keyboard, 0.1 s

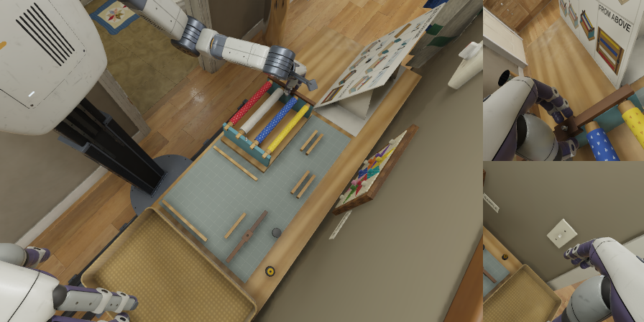R -178 283 -27, 0 100 0, 90 0 -44, 96, tips 15 -12 123, 21 106 124, 4 106 125, -13 107 122, -28 104 102. L 163 685 539, -2 100 0, -63 -1 -77, 26, tips 14 -26 124, 24 -67 125, 6 -67 125, -10 -42 57, -22 -41 52. Base. Camera 802, -2 93 37, 100 2 0

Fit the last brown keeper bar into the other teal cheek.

L> r4 s1 ring 0 1 2
